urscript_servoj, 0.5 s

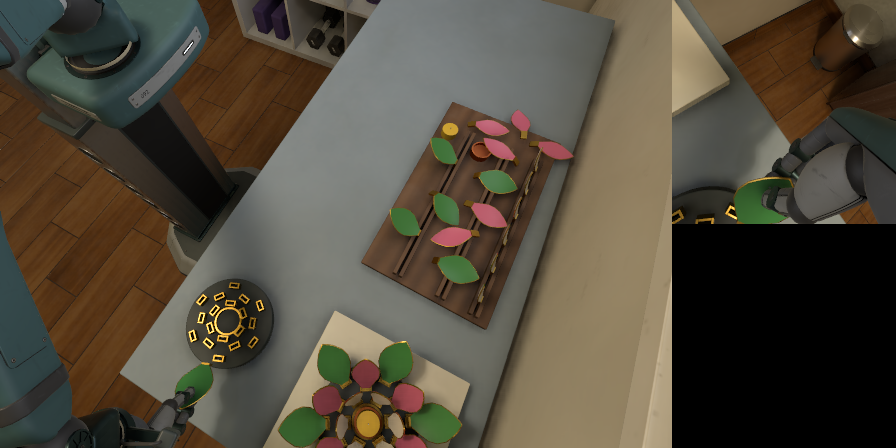R joints 48 61 62 57 31, 494 -431 126, -12 59 -80, 16 -78 -60, 0, tips 15 38 124, 22 52 125, 4 55 125. Torso joints 686. Base. Camera 701 -266 710, -21 32 -92, 89 46 -4
servoj([0.8312, 1.0606, 1.0852, 0.9977, 0.5356])
rq_move(254)
set_thumb([0.015, 0.038, 0.124])
set_index([0.022, 0.052, 0.125])
set_middle([0.004, 0.055, 0.125])
set_torso([0.686])
set_base([0.000, 0.000, 0.0000])

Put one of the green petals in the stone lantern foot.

servoj([0.8228, 1.0687, 1.1418, 0.9301, 0.5389])
set_thumb([0.016, 0.046, 0.122])
set_index([0.020, 0.048, 0.124])
set_middle([0.004, 0.053, 0.124])
set_base([0.000, 0.000, -0.0002])
